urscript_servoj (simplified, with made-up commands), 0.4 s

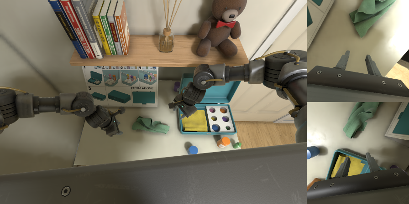R joints 67 31 -105 101 -57 -21 34, 435 -177 912, 2 16 -99, 87 48 10, 48. L joints 60 32 -107 103 -47 -31 75, 396 149 875, 8 -22 -97, -96 -27 -2, 48. Torso joints 941. Base. Head -6 60. Camera 117 -7 1619, 49 -5 -87, -10 -99 0
right: servoj([1.1674, 0.5492, -1.8310, 1.7543, -0.9933, -0.3727, 0.5860])
right: rq_move(144)
left: servoj([1.0417, 0.5498, -1.8630, 1.8022, -0.8142, -0.5399, 1.3074])
left: rq_move(143)
set_torso([0.941])
set_base([0.000, 0.000, 0.0000])
set_head([-0.1006, 1.0521])

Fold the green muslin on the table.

right: servoj([1.1582, 0.3718, -1.7840, 1.6716, -1.1308, -0.4010, 1.0059])
left: servoj([1.0292, 0.5339, -1.8437, 1.7785, -0.7994, -0.5178, 1.3274])
set_base([0.000, 0.000, -0.0002])
